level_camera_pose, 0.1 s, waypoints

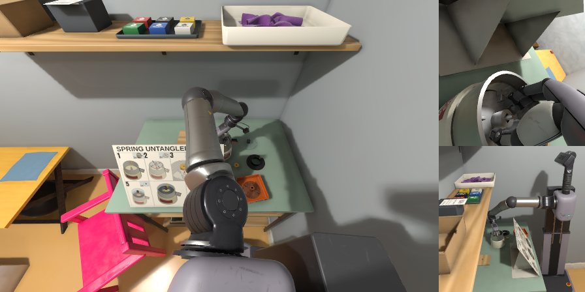R 6 595 497, -2 100 0, -94 -1 -34, 30, tips 13 18 104, 20 60 105, 5 61 105, -8 34 54. Base. Head -86 52. Camera 694, 0 78 62, 100 0 0
R502649374498600500406499466030t500500500i500500500m500500500r500500500 B500500500 E500500

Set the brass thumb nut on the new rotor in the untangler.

R501644374499600500406499466032r500500501 E503499
